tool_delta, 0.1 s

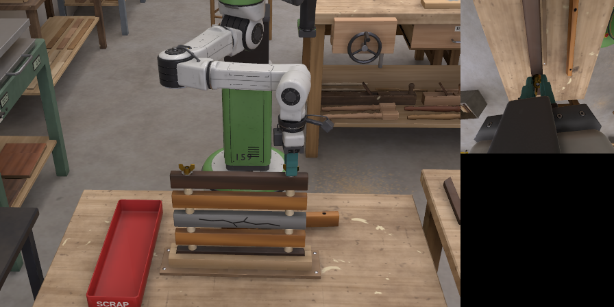R 135 898 1368, 0 100 0, -5 0 100, 16. Base. Camera 1967, -1 53 85, 100 2 0

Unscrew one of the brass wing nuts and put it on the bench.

R500500500500500449485 B500500500
